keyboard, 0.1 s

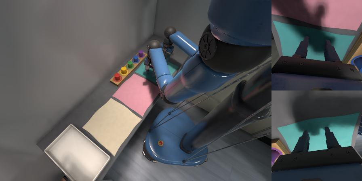R 218 708 783, 0 100 0, 80 0 -60, 46. L 102 704 631, 0 100 -1, -80 0 60, 46. Base. Camera 748, -1 83 56, 100 1 0

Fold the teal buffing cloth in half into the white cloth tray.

R> f1 L> f2
